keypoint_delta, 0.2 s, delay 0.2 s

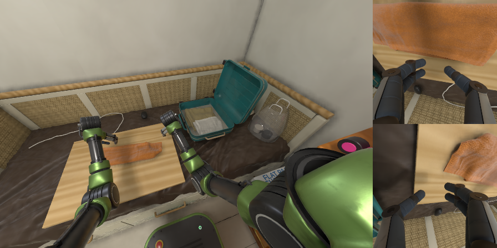R -131 676 566, -41 89 19, -76 -22 -61, 38, tips 0 -28 145, 12 27 147, -12 27 147. L -481 658 469, 20 94 28, -96 24 -11, 36, tips 0 27 145, 12 -26 147, -12 -26 147. Base. Head -18 46. Camera 793, 0 72 69, 100 0 0

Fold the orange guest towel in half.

R474515490510507480507503505t500500500i500500500m500501500 L423523499497503490506501492t500500500i500500500m500500500 B500500500
